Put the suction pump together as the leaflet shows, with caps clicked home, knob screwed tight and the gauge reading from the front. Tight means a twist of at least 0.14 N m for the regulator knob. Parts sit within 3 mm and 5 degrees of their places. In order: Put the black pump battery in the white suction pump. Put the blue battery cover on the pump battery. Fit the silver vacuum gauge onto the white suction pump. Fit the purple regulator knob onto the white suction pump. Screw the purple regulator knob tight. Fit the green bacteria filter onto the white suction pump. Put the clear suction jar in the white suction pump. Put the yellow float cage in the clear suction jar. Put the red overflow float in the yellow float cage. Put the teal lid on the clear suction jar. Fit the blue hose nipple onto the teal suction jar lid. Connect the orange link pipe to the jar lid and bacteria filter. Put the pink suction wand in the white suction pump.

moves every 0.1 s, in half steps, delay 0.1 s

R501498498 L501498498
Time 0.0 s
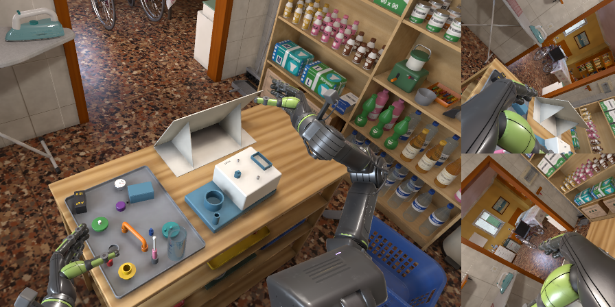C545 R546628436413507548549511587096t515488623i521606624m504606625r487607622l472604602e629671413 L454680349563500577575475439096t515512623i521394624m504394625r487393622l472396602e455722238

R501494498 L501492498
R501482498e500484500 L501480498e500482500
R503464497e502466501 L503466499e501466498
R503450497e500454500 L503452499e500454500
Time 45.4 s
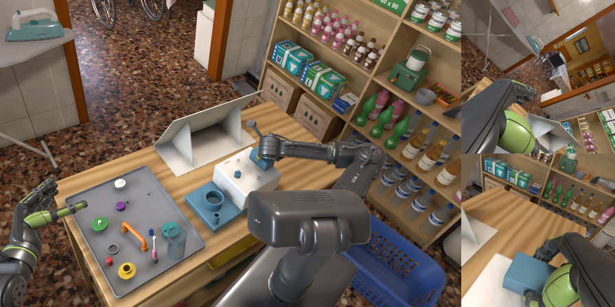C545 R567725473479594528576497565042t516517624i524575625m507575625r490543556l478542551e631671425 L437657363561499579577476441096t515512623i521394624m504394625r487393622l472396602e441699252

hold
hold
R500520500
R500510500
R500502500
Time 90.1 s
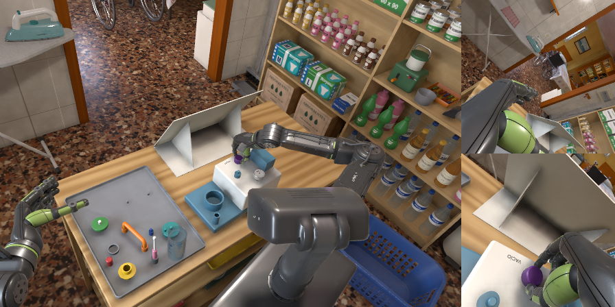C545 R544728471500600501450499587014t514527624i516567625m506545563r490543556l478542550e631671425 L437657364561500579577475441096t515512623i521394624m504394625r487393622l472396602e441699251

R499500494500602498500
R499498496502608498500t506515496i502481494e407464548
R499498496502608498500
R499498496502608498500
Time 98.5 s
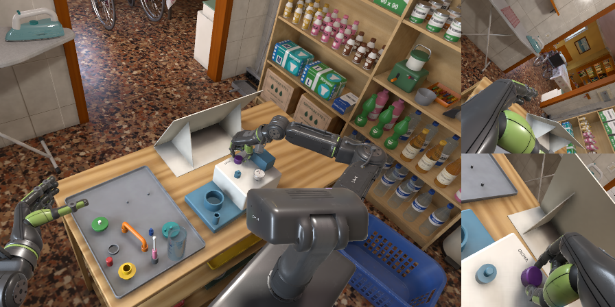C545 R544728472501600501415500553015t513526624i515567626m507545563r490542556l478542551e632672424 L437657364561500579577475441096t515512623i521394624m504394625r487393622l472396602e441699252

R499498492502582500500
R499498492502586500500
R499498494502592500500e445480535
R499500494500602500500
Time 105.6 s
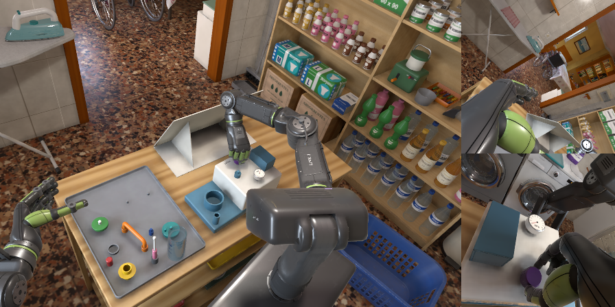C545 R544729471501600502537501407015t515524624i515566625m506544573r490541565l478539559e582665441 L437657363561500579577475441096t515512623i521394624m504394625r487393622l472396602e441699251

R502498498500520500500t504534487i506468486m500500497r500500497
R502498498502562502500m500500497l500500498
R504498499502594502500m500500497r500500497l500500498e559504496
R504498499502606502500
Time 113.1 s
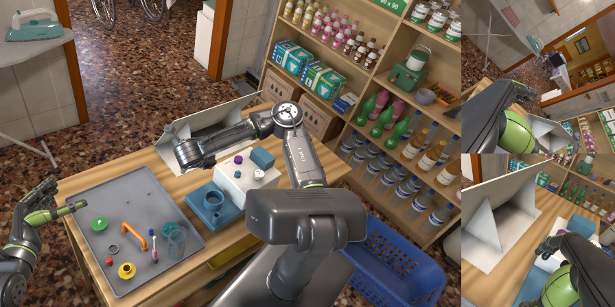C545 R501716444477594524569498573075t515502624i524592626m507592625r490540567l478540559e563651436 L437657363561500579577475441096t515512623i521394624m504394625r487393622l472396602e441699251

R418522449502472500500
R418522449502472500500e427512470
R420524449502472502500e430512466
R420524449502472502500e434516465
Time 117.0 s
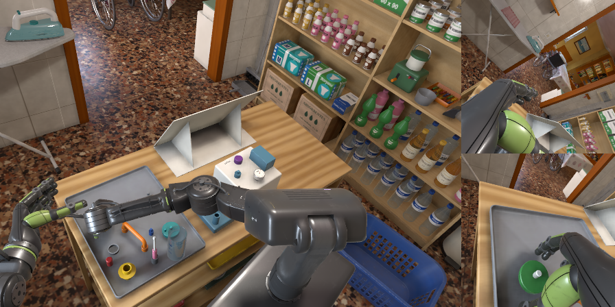C545 R432756407486599501497499600075t515502624i524592626m507592625r490540567l478540559e514692396 L437657363561500579577475441096t515512623i521394624m504394625r487393622l472396602e441699251

Rt500506500i500497500m500495500
Rt500506500i500497500m500495500
Rt500505500i500497500m500495500
Rt499505500i500497500m500495500
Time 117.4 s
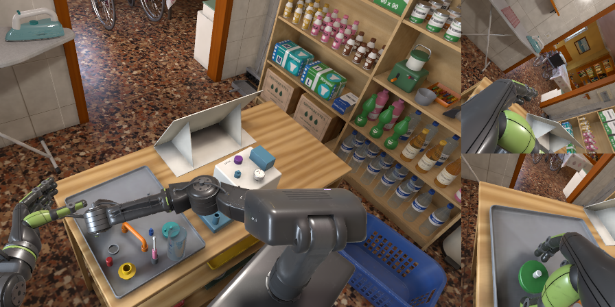C545 R432756407486599501497499600064t516508624i524589626m506586625r490540567l478540559e514692396 L436657363561500579577475441096t515512623i521394624m504394625r487393622l472396602e441699251

Rt499504500i500497500m500495500
Rt500504500i500497500m500495500
Rt500504500i500496500m500495500
Rt500504500m500495500
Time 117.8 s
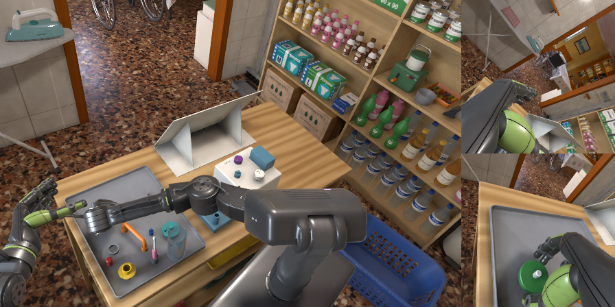C545 R432756407486599501497499600053t515514624i524585626m506580625r490540567l478540559e514691396 L437657363561500579577475441096t515512623i521394624m504394625r487393622l472396602e441699251

Rt500499500i500496500m500498500
Ri500496500m500500499
Ri500496500
Ri500495500
Ri500495499
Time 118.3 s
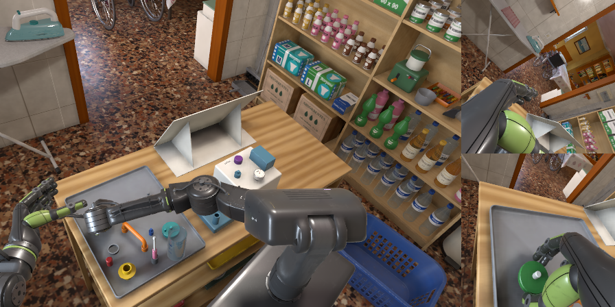C545 R432756407486599501497499600050t515514624i523580626m506578625r490540567l478540559e514691396 L437657363561500579577475441096t515512623i521394624m504394625r487393622l472396602e441699251

Ri500494499
Rt500504500i500498499m500499500r500500499
Rt501513499i500495500m500495500r500500497l501500499
Rt502521497i499492499m500491499l501500497
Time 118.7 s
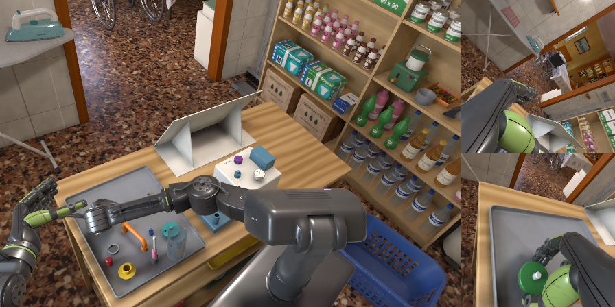C545 R432756407486599501497499600048t515513624i524576625m506578625r490540566l478540559e514691396 L437657363561500579577475441096t515512623i521394624m504394625r487393622l472396602e441699251

Rt502522496i499489498m500491498r500500497
R504496501t501522496i498486498m500489497r500500497
R504490501r500500497l501500498
R504482501r500500497l501501498
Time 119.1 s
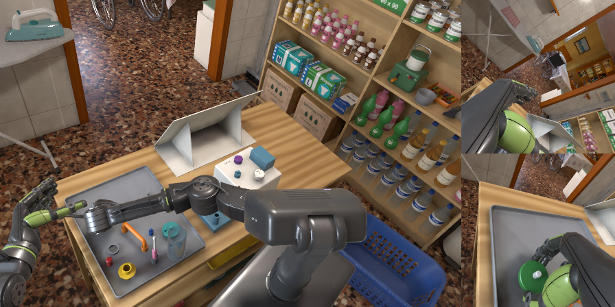C545 R432756407486599501497499600044t515517624i524576625m506576625r490540563l479540556e514691396 L437657363561500579577475441096t515512623i521394624m504394625r487393622l472396602e441699251

R502468500t502522496r500500497l500500498
R504456501l500500498
R504452501r500501497l500500498
R504458501
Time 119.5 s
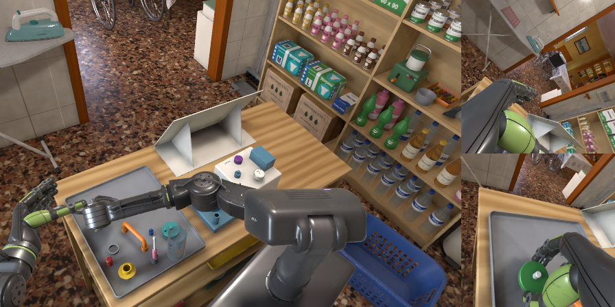C545 R431751407486599501497499600044t515516624i524575626m506576625r490540560l479540554e514689398 L436657363561500579577475441096t515512623i521394624m504394625r487393622l472396602e441699251

R502474500
R504490501r499501499l500501499
hold
hold
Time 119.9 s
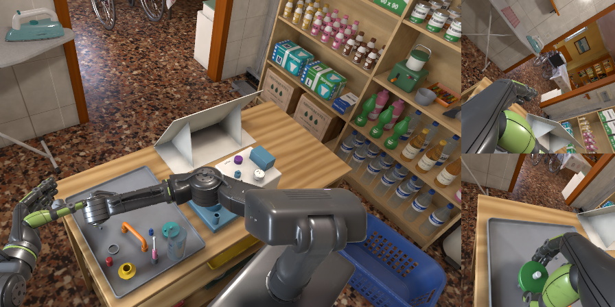C545 R432745407486599501497499600044t515516624i524575626m506576625r490541557l479541552e514686399 L437657363561500579577475441096t515512623i521394624m504394625r487393622l472396602e441699251

R518482504502500502500r500501499l500501499
R533468510503502506500
R556462522508504517500
R575464528511506524500e563490585
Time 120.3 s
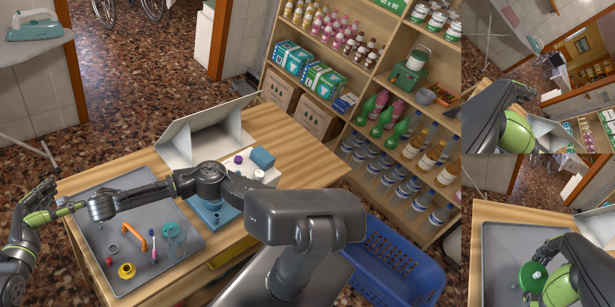C545 R435740408482598503498497600044t515516624i524575626m506576625r490542556l478542551e517685404 L436657363561499579577475441096t515512623i521394624m504394625r487393622l472396602e441699251

R588464534513508524500e570488582
R592464534512508518500e569490570
R594466535507508509500e568486562
R592466536504506501500
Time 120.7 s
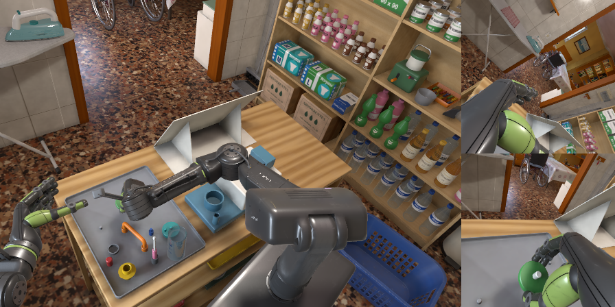C545 R453733416468594513505488599044t515516624i524575626m506576625r490542556l478542551e532683422 L437657363561500579577475441096t515512623i521394624m504394625r487393622l472396602e441699251

R592468538503506496500
R594468539503508496500
R594470539503508494500e570484538
R593472541503506494500e572476534
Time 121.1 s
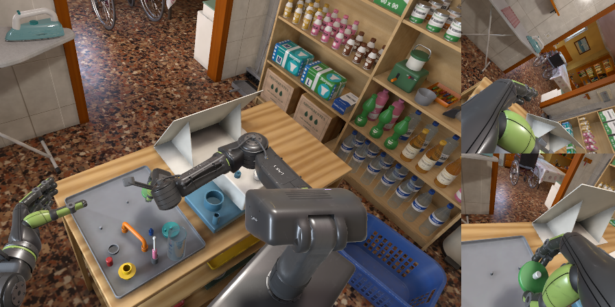C545 R473726424469594517510486598044t515516624i524575626m506576625r490542556l478542551e547680432 L436657363561500579577475441096t515512623i521394624m504394625r487393622l472396602e441699251

R593474541503506494500
R594474539503508494500
R594474537503508494500
R594474539503508494500e586478518
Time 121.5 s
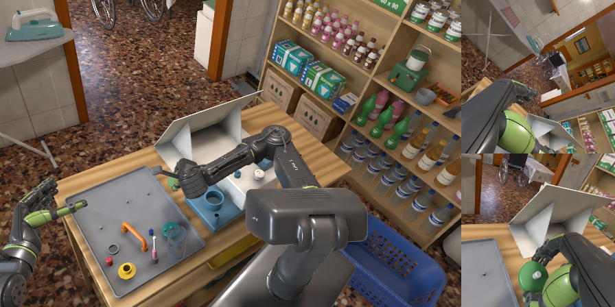C545 R493721432474594520514483598044t515516624i524575626m506576625r490542556l478542551e564676439 L437657363561500579577475441096t515512623i521394624m504394625r487393622l472396602e441699251

R594476539503506494500
R594476539503506494500
R594478539503508492500
R594480539501508492500
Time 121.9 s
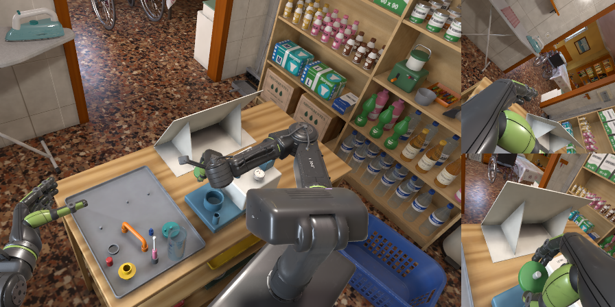C545 R513716441478595523518480596044t515516624i524575626m506576625r490542556l478542551e584672441 L437657363561500579577475441096t515512623i521394624m504394625r487393622l472396602e441699251

R592484538493506493500
R591488540483506492500t503523495r500501499
R588494540475506493500
R578502537470504496500
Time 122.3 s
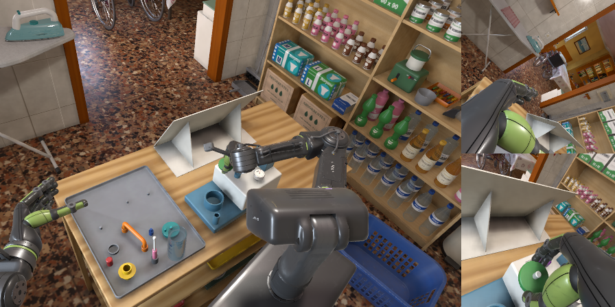C545 R533713449485597516521487597044t515516624i524575626m506576625r490543556l478542551e606670438 L437657363561500579577475441096t515512623i521394624m504394625r487393622l472396602e441699251

R557512528478504499500
R534520515490502499500
R516516504
hold
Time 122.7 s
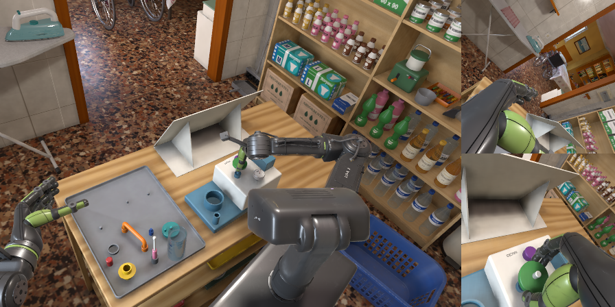C545 R543717454486599503523500597044t516516624i524576626m506576625r490543556l478542551e621670431 L437657363561500579577475441096t515512623i521394624m504394625r487393622l472396602e441699252

hold
R502498498
R502498498
R501500496500500502500
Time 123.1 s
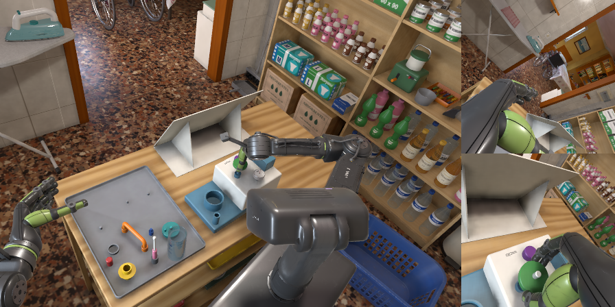C545 R544717454486599504523500597044t516516624i524576626m506576625r490543555l478542551e622670431 L437657363561500579577475441096t515512623i521394624m504394625r487393622l472396602e441699252

R499500494
R501502494
R501504496
R500506498
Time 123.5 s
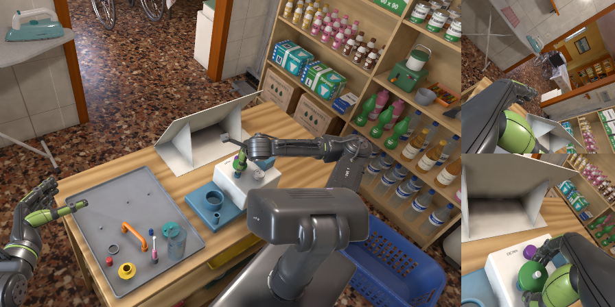C545 R543718453486599503523500597044t516516624i524576626m506576625r490543555l478542551e622671431 L437657363561500579577475441096t515512623i521394624m504394625r487393622l472396602e441699252

R500508498
R502508498
R502508498
Rt501522495i499487497
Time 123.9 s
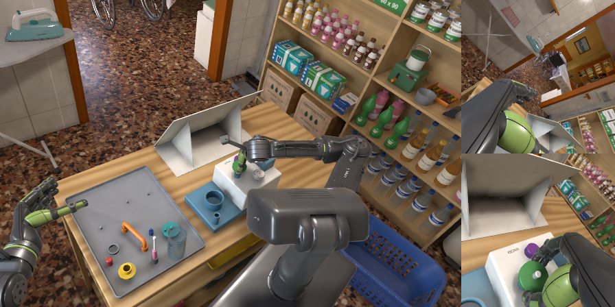C545 R543720453486599503523500597044t516516624i524576626m506576625r490543555l478542551e622671431 L437657363561500579577475441096t515512623i521394624m504394625r487393622l472396602e441699252

R500500498
hold
hold
hold
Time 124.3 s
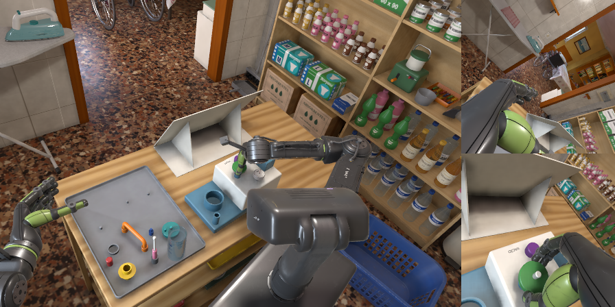C545 R543720453486599503523500597044t515516624i524575625m507576625r490543555l478542551e622671431 L437657363561500579577475441096t515512623i521394624m504394625r487393622l472396602e441699252

hold
R501498496
R499498496
hold
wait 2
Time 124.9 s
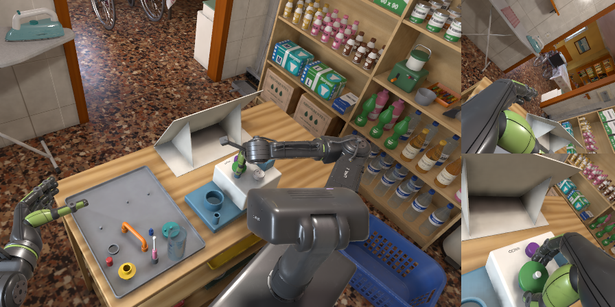C545 R543720453486599504523500597044t514516624i524575625m507576625r490543555l478542551e621671431 L437657364561500579577475441096t515512623i521394624m504394625r487393622l472396602e441699252

R501502496t503527494i498485497m499488497
R501506496t505540488i497479495m499481494r500500501
R501512496t505542486i497477494m499480493
R500516498t505543485i497476493m500479493
R500520498
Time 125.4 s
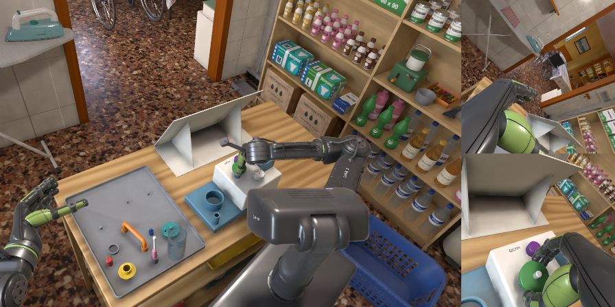C545 R543722453485599504523500597043t515517624i524575625m506576625r490543556l478542551e621671431 L437657363561500579577475441096t515512623i521394624m504394625r487393622l472396602e441699252

R500526498498500500500
R500530498
R500532498
R500534498
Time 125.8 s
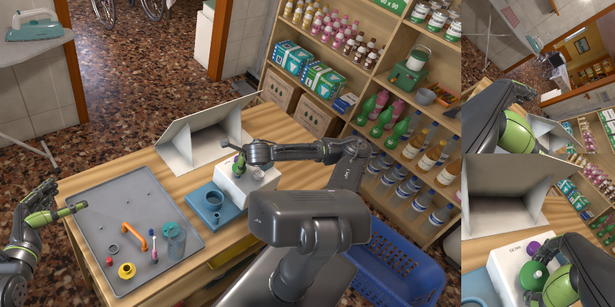C545 R543722453484599505523499597043t515517624i524575625m506576624r490543556l478542551e622672431 L437657363561500579577476441096t515512623i521394624m504394625r487393622l472396602e441699252

hold
hold
R499532496
R499534496
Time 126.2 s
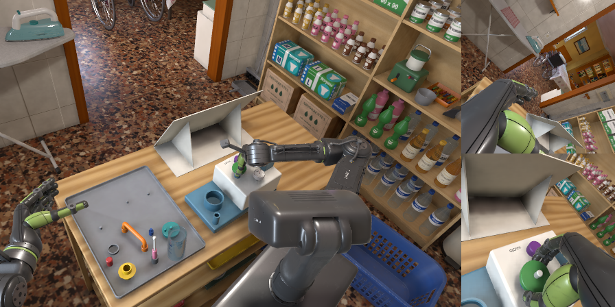C545 R543723453484599505524499597043t515517624i524575625m506575624r490543556l478542551e622672431 L437657363561499579577476441096t515512623i521394624m504394625r487393622l472396602e441699252

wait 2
R499524496
R499516496
R499506496
R499498496
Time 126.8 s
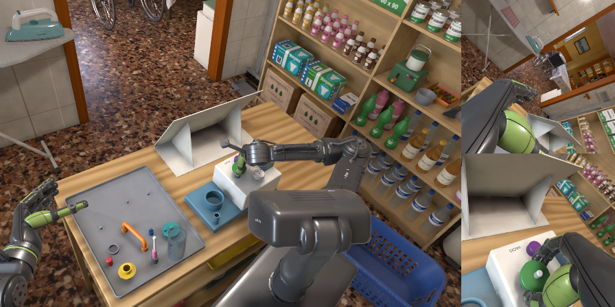C545 R543723453485599505523499597043t515517624i524575625m506575624r490543556l478542551e622672431 L437657363561500579577476441096t515512623i521394624m504394625r487393622l472396602e441699252

R499494496
R499492496
hold
hold
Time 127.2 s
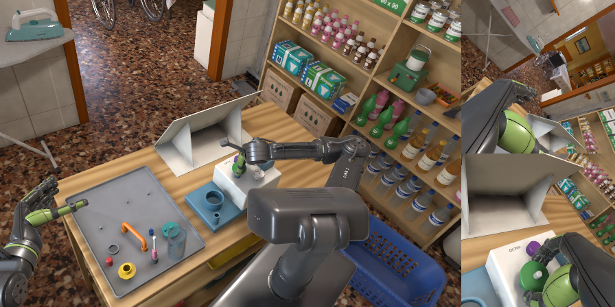C545 R543722453486599503523500597043t514517624i524575625m506575624r490543556l478542551e621672431 L437657364561500579577475441096t515512623i521394624m504394625r487393622l472396602e441699252

R499496496t502523495i499488498m500489497
R499498496t499500500i500499500m500499500
R499488496t500498500i500502500m500502500
R499472496t500496500i500504500m500504500
R499454496t501489499i500510500m500510500r500499502l500499501
R501448496t501488499i500512500m500514500r500498504l500500503
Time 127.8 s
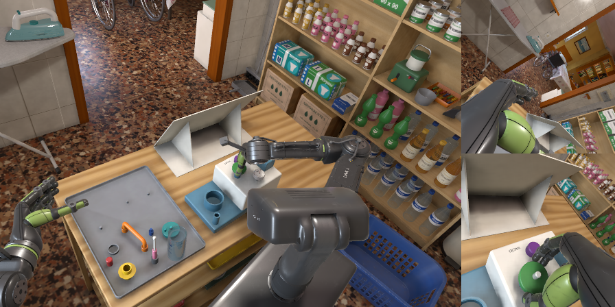C545 R543720453485599503523500597048t514514624i524577625m506578625r490543556l478542551e621671431 L437657364561500579577475441096t515512623i521394624m504394625r487393622l472396602e441699251

R502456498t500493500i500507500m500507501r500499503l500499503
R502466500t500499500r500497504l501498506
R500480500r500499505e498490500
R500492498l500500503
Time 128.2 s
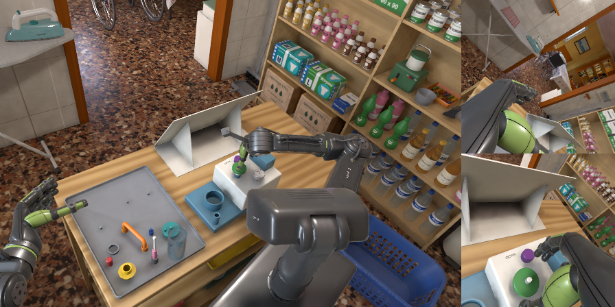C545 R543711453485599503523500597068t515504624i524587625m506589625r490541560l478541555e621670431 L437657363561500579577475441096t515512623i521394624m504394625r487393622l472396602e441699251

Rr500501503l500500502
Rr500500502
R501496496t500495500i500506500m500505499
R495482489504500501500t500493500i500508500m500508499
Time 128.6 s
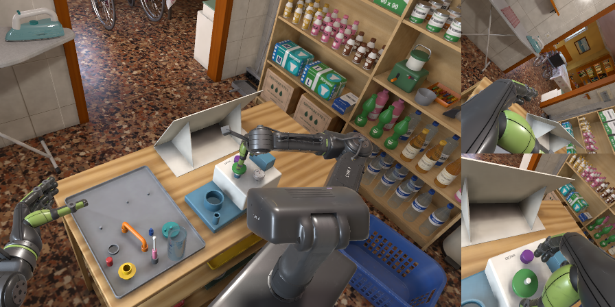C545 R543710453485599503523500597066t515506624i524587625m506588626r490540565l478540559e621669431 L437657363561500579577475441096t515512623i521394624m504394625r487393622l472396602e442698251

R489466478510498501500m500507500l500500501
R479458461520496501500
R473458448528496500500
R466466439524496501500e434482528
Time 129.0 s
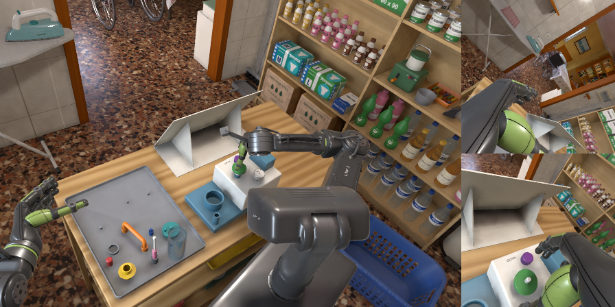C545 R540704449485598510522493597081t515499624i524595625m506595625r490540566l478539560e617668433 L437657364561500579577475441096t515512623i521394624m504394625r487393622l472396602e442698251

R462474436516494502500e427452521
R460476434510492503500e426428512
R455478425504492503500e416424511
R449486416496492503500e401428503
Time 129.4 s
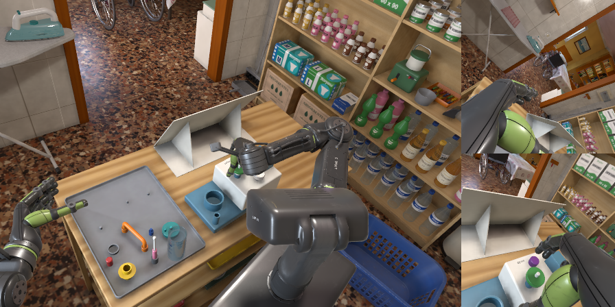C545 R532698436482596524518479596081t515499624i524595625m506596625r490540566l478540560e602659438 L437657363561500579577475441096t515512623i521394624m504394625r487393622l472396602e441699252

R443496412492490503500e396426492
R443506410491490505500e394422478
R449516411493490505500e394422464
R453524413493488505500e395426452
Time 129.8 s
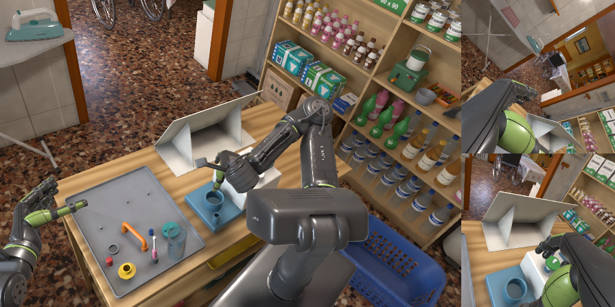C545 R520697418478596519512483598081t515499624i524595625m506596625r490540566l478540560e580643436 L437657363561500579577475441096t515512623i521394624m504394625r487393622l472396602e441699252

R453532417493488505500e394442446
R452540421492490503500e393476453
R451550427486492496500e402512465
R452558433485490492500
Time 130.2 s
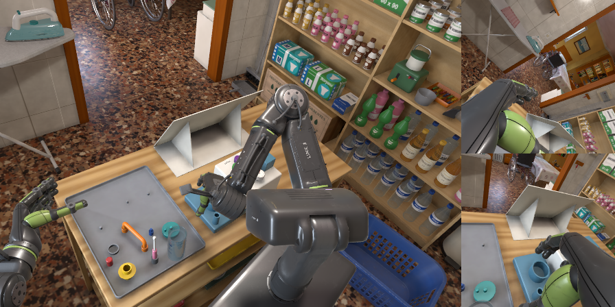C545 R509705400474596514505487599081t515499624i524595625m506596625r490540566l478540560e557631426 L437657363561500579577475441096t515512623i521394624m504394625r487393622l472396602e441699251

R457566442485490488500
R466566451485492488500
R478554471
R490538487e472538496
